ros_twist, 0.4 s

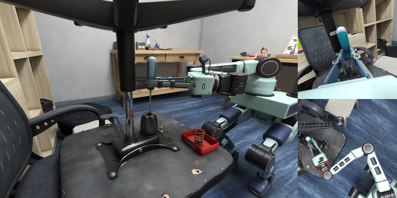R 699 -23 780, 89 -47 1, -47 -89 1, 21. Base. Camera 942 390 886, -45 -83 -33, -88 47 0

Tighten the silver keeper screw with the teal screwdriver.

twist: {linear: {x: -0.005, y: -0.016, z: 0.005}, angular: {x: -0.02, y: 0.00, z: 1.02}}
gripper: {position: 0.000}
cmd_vel: {linear: {x: 0.000, y: 0.000}, angular: {z: 0.000}}
